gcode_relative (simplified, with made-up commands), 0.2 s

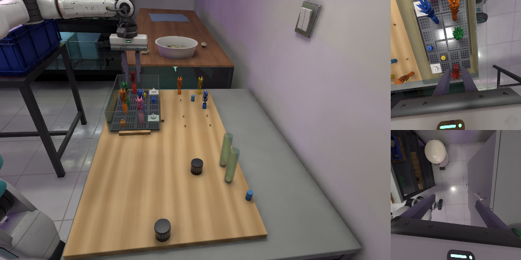R 460 -420 233, 0 0 -100, 0 -100 0, 128. L 247 636 96, 0 0 -100, -98 -21 0, 33. Base. Camera 542 -206 486, -3 81 -59, 100 8 6

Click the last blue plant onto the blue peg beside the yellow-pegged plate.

T2 G91 G1 X0.0 Y0.0 Z11.9
